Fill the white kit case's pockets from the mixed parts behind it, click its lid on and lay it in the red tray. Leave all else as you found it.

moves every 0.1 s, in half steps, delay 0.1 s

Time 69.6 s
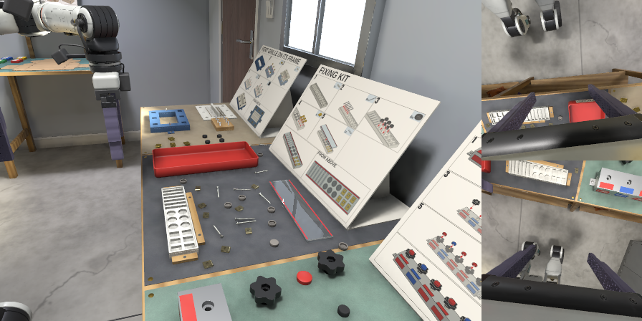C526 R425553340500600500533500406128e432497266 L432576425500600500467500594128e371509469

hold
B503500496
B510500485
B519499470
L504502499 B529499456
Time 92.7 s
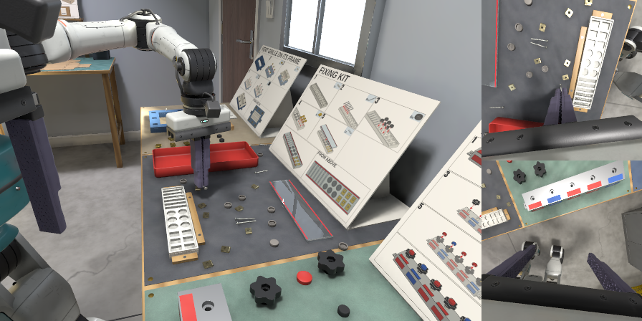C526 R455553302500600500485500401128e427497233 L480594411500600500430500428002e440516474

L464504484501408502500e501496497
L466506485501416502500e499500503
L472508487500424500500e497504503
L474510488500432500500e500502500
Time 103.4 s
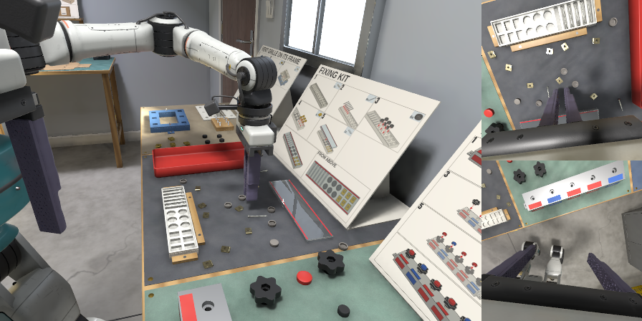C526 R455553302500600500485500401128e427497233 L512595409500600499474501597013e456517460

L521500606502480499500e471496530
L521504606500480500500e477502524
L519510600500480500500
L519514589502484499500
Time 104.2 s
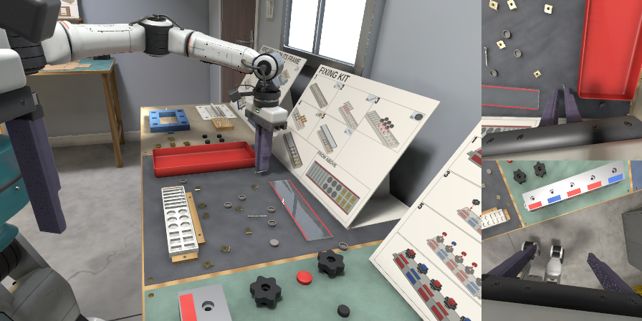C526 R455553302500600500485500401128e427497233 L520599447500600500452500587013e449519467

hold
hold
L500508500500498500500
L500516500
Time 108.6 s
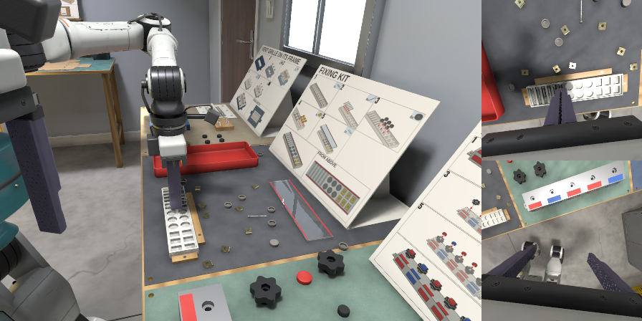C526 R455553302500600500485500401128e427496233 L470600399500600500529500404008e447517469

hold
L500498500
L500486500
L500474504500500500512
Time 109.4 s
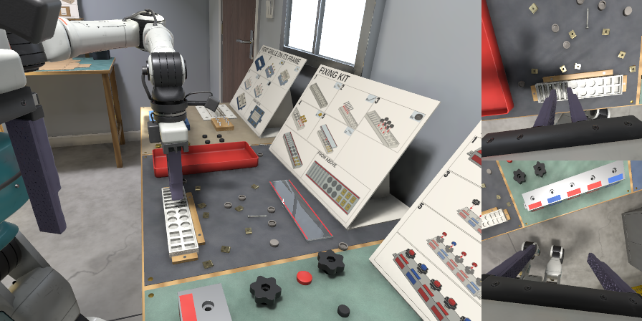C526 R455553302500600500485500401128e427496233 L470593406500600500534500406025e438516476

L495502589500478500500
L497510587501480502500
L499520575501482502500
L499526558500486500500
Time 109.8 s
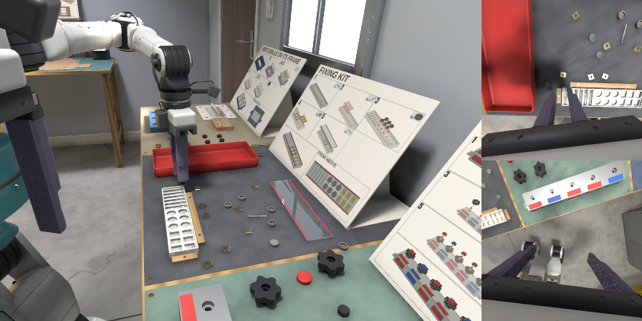C526 R455553302500600500485500401128e427496233 L470594425500600500549500413025e421518483

L498518533
L499506509502498499500
hold
L500500500
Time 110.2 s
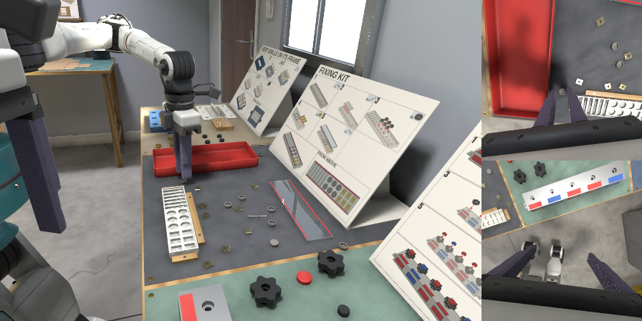C526 R455553302500600500485500401128e427496233 L469597431500600500553500415025e418519484

L500502500
L500510500
L500518500
L500518500
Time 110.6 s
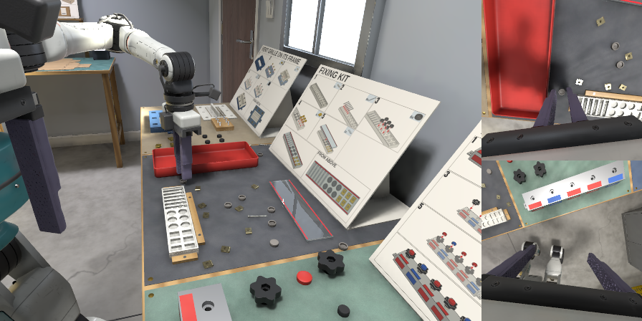C526 R455553302500600500485500401128e427496233 L469599431500600500553500415025e418519484

L500514500
L500510500
L500506500
hold
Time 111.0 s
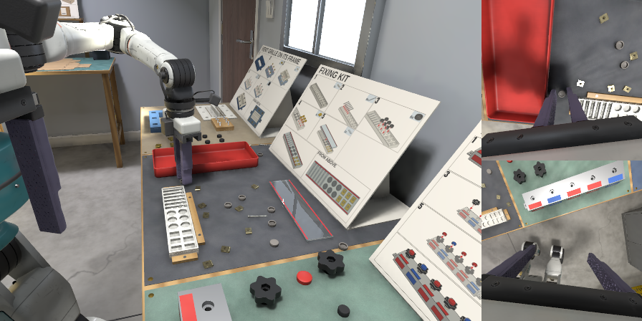C526 R455553302500600500485500401128e427496233 L469602431500600500553500415025e418519484

hold
L502500499500500500487
hold
hold
hold
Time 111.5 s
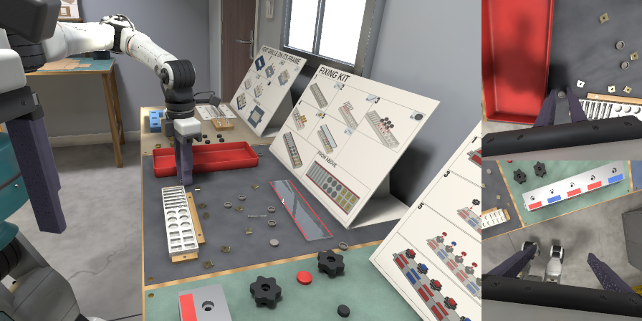C526 R455553302500600500485500401128e427496233 L470602431500600500553500415025e419519484

hold
L500500500500500500493
L500498500
L498484501500500500504
L499470496500502500500
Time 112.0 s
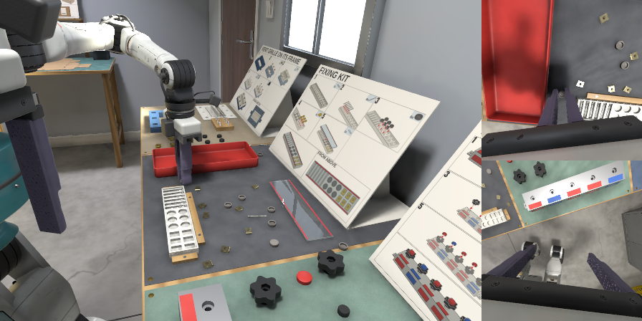C526 R455553302500600500485500401128e427496233 L470601431500600500553500415016e419519484

L500466472500506500500
L500470444500510500500
L503478418500516500500
Re498500501 L504486402501520502500e592484461
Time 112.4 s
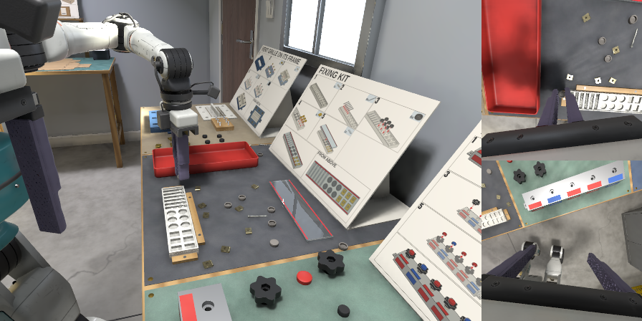C526 R455553302500600500485500401128e427496233 L469594423501600500548500412016e422519483

L501496395501522502500e602482448
L502506397498520501500e594486443
L501518412497518499500
L500524434497514499500
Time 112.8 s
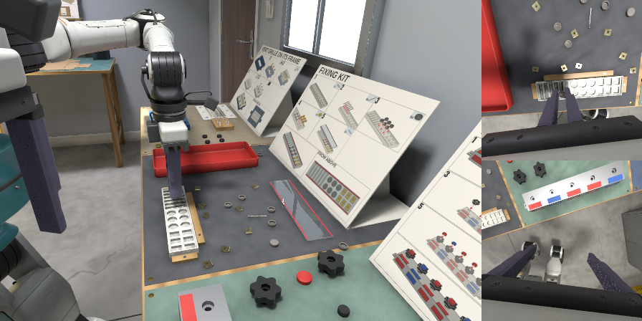C526 R455553302500600500485500401128e427496233 L470595398500600501532501405016e448515468

L498518462
hold
L502500499
hold
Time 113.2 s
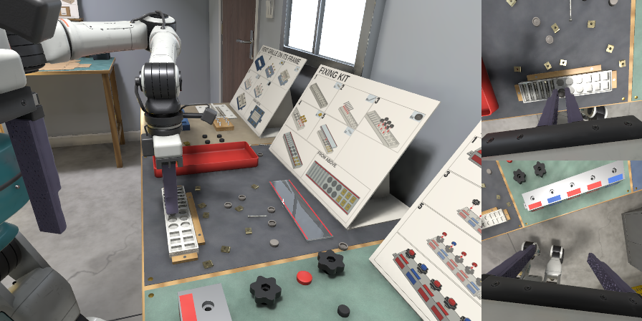C526 R455553302500600500485500401128e427496233 L469597393500600500529500404016e451516465

hold
L501506502
L501512502
L501512502
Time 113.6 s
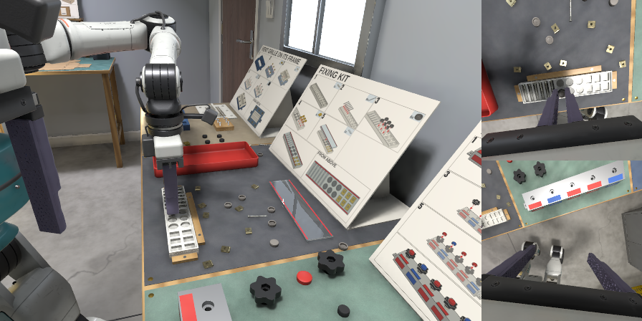C526 R455553302500600500485500401128e427496233 L470599394500600500529500404016e451517465

L500508500500502500510
L500504500500502500509
hold
hold
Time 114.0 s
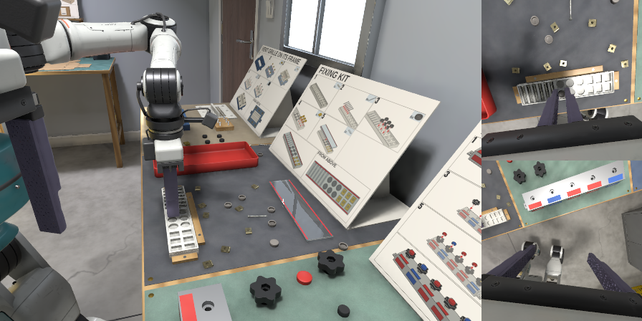C526 R455553302500600500485500401128e427496233 L470600394500600500528500404016e452517465

hold
hold
L500498500
L500486500
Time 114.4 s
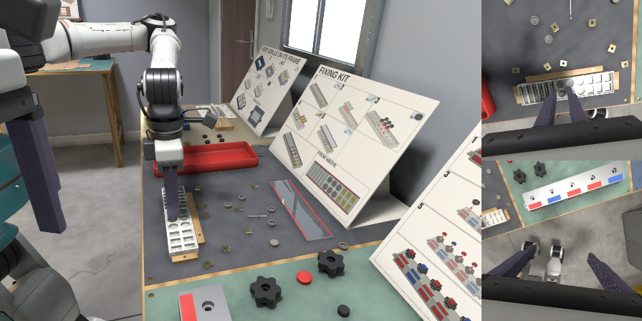C526 R455553302500600500485500401128e427496233 L470600394500600500528500404025e451517465

L503474501
L521472509500504500500
L541476517500510500500
L561486526500516500500
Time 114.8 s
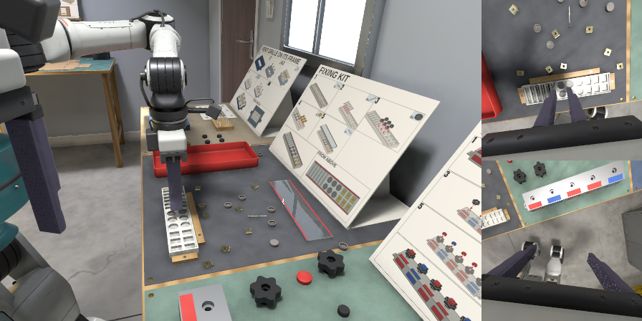C526 R455553302500600500485500401128e427496233 L474594395500600500525500403025e450515466

L575496529500520500500
L580508532500522500500
L579518532502522499500e514500486
L566526528502518499500
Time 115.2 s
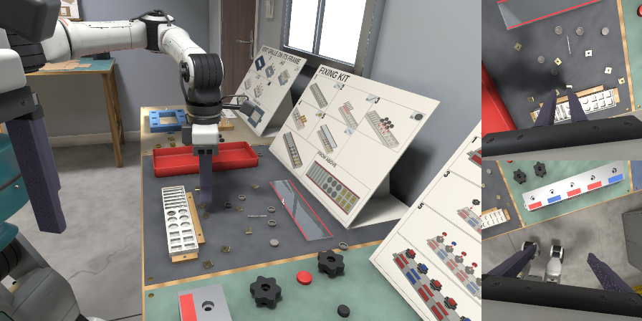C526 R455553302500600500485500401128e427496233 L491595402499600500509500400025e452516465

L551528521499514498500
L528520511
hold
hold
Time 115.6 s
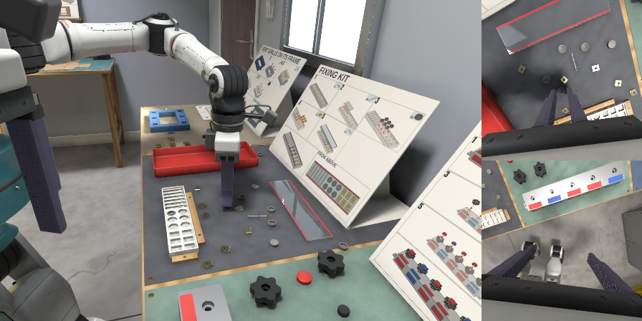C526 R455553302500600500485500401128e426496233 L498599405500600500503500400025e453517463

hold
L500506500
L500512500
L500514500
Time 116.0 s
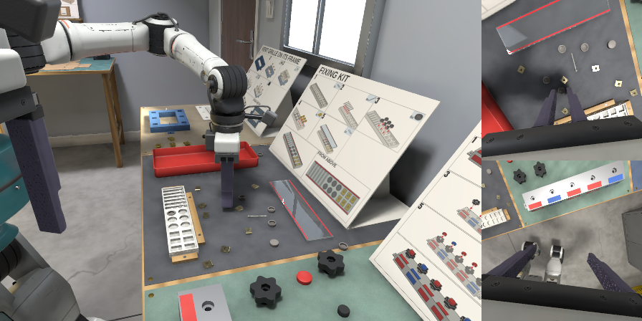C526 R455553302500600500485500401128e427496233 L498601405500600500503500400025e453517463

L500510500
hold
L500502500
L500500500500500500487
hold
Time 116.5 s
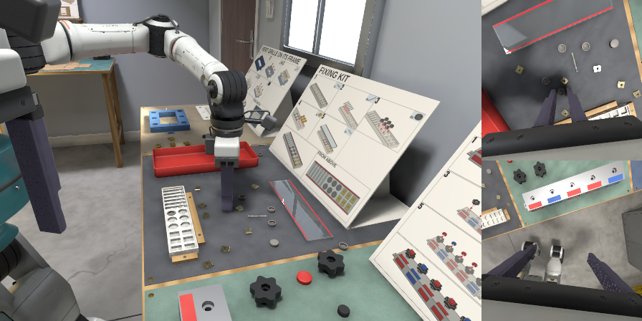C526 R455553302500600500485500401128e427496233 L498602405500600500503500400025e453518463

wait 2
L500500500500500500493
hold
L500498500
L500486500500500500504
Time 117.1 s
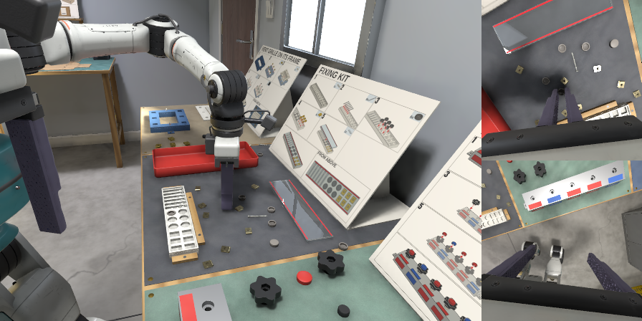C526 R455553302500600500485500401128e427496233 L498602405500600500503500400016e453518463

L497474497
L474468488500492500500
L447468479501484502500
L425478471501476502500
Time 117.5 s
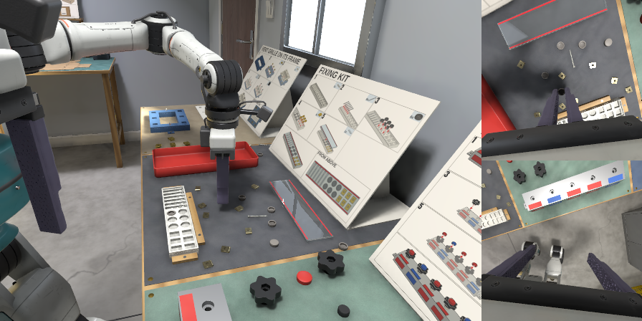C526 R455553302500600500485500401128e427496233 L492595402500600500509500400016e452516465

L413492462500472500500
L421510466500476500500e497496503
L434522474501480502500
L464516484
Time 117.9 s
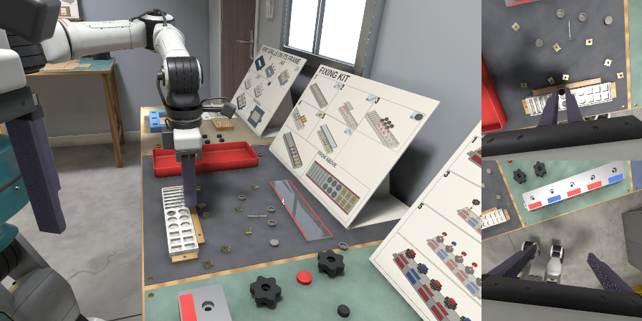C526 R455553302500600500485500401128e426496233 L476597396501600501527500404016e451516465

L487506494499496503500
hold
hold
L500506500
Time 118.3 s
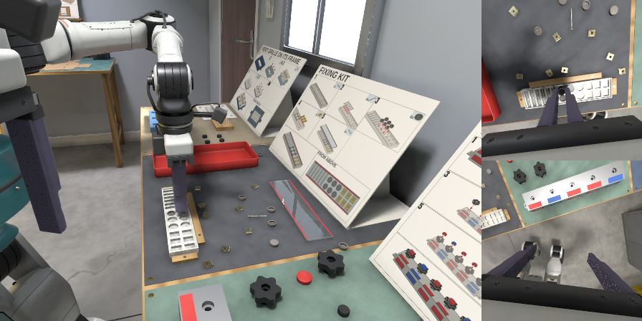C526 R455553302500600500485500401128e427496233 L474597395500600500529500404016e451516465

L500512500
L501512502
L503508501500500500510
L502504499500500500509
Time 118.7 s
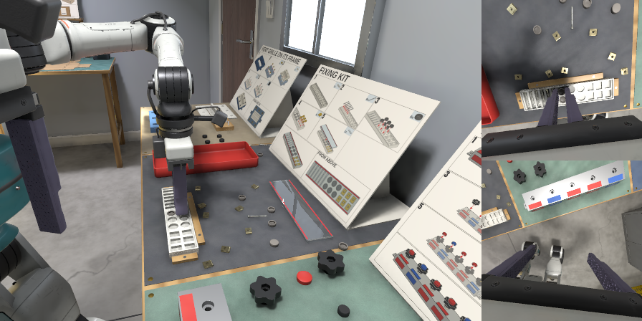C526 R455553302500600500485500401128e427496233 L474599395500600500529500404016e452517465

hold
hold
hold
hold
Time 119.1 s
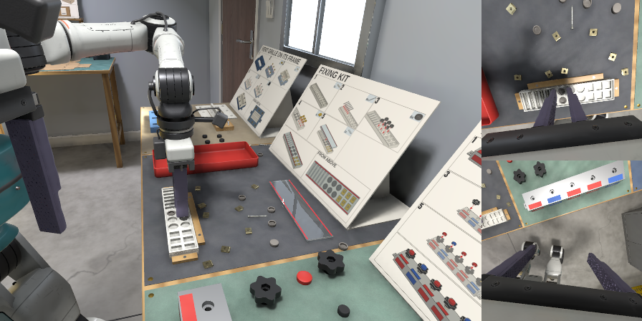C526 R455553302500600500485500401128e427496233 L474600395500600500529500404025e452517465

L500498500
L500486500
L503474503
L523472515
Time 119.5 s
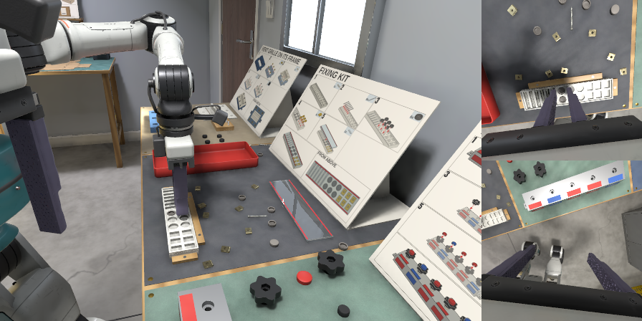C526 R455553302500600500485500401128e427496233 L474597395500600500529500404025e451516465

L547476527
L569486540
L584496547
L589506550
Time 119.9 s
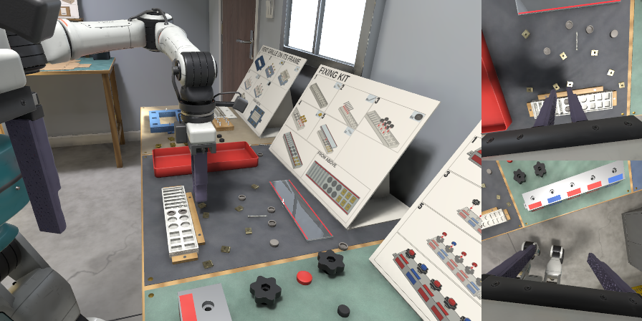C526 R455553302500600500485500401128e426496233 L488593403499600500529500404025e450515466

L587516550
L576526544501500497500e513506489
L558532534e511502489
L532522518e508504493
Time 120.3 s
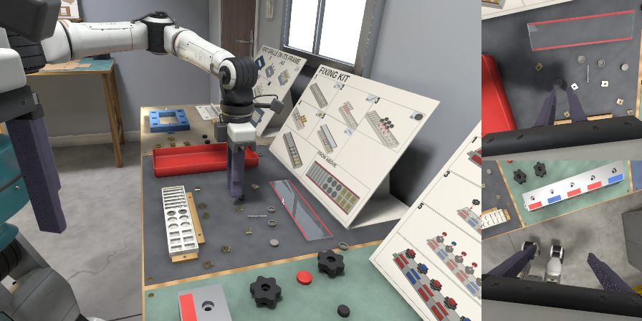C526 R455553302500600500485500401128e427496233 L505598412499600500529500404025e453517464

hold
hold
L498500501
hold
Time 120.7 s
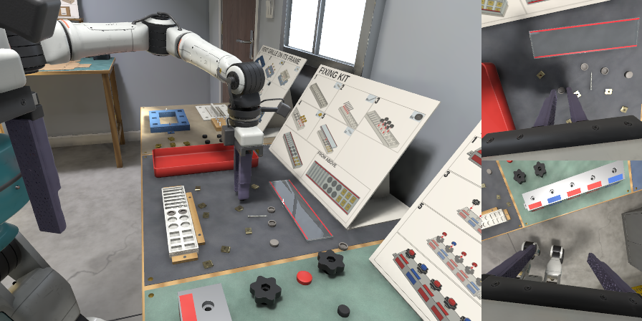C526 R455553302500600500485500401128e427496233 L506599413500600500529500404025e453517464

hold
L500508500
L500514500
L500514500
L502508499
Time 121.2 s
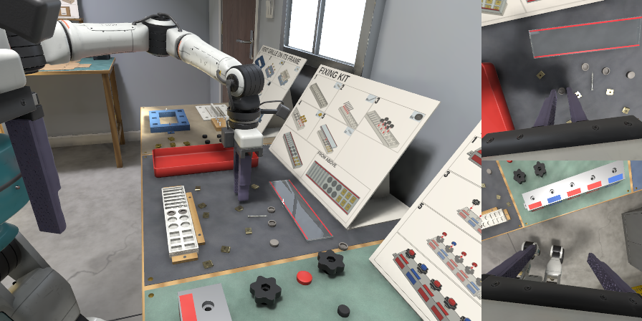C526 R455553302500600500485500401128e427496233 L506601413500600500529500404025e453518463

L500504500
hold
L500500500500500500487
hold
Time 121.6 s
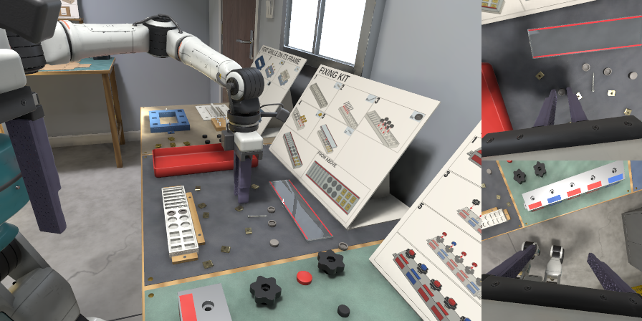C526 R455553302500600500485500401128e427496233 L506602413500600500529500404025e453518463

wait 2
L500500500500500500494
hold
L500498500500500500494
L499486498
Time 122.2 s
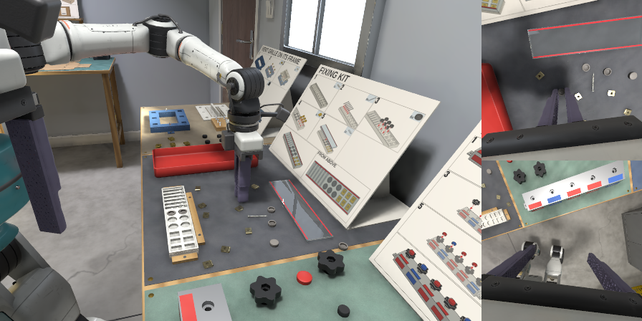C526 R455553302500600500485500401128e427496233 L506602413500600500529500404016e453518463

L496474495
L478468483
L456470468
L434476450
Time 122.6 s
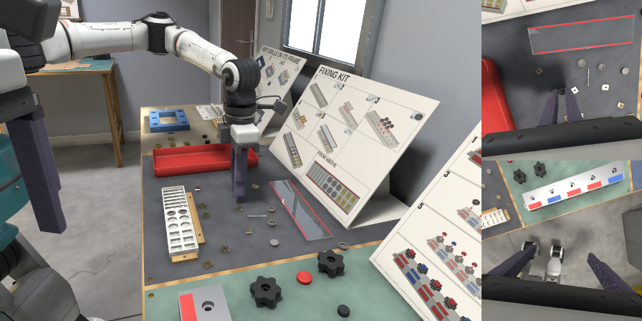C526 R455553302500600500485500401128e427496233 L501596409500600500529500404016e452516465

L420484436
L414494432e509490490
L417506433
L429516443
